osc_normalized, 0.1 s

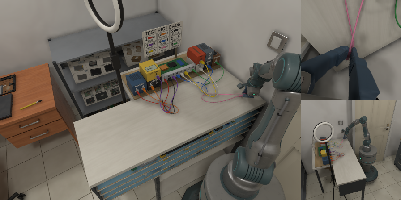R 377 -346 53, 29 -25 -92, 73 -56 38, 8. Base. Camera -95 472 873, 63 -27 -73, -45 -89 -6

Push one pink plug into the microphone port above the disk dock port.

[-0.003, -0.005, 0.009, 0.000, 0.000, 0.000, 0.88, 0.000, 0.000, 0.000]
